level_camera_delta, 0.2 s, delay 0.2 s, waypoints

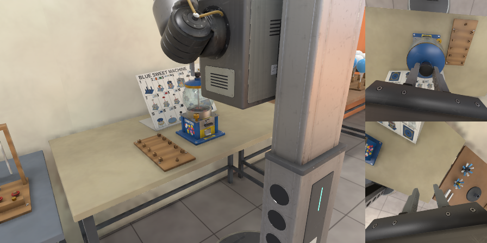R 365 115 1280, -3 98 20, 24 -19 95, 37. L 50 203 1052, -1 100 0, -92 -1 -40, 33. Base. Camera 497, -2 37 93, 100 7 0

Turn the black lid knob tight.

R500500500500499500500 L499498500500500500505 B500500500
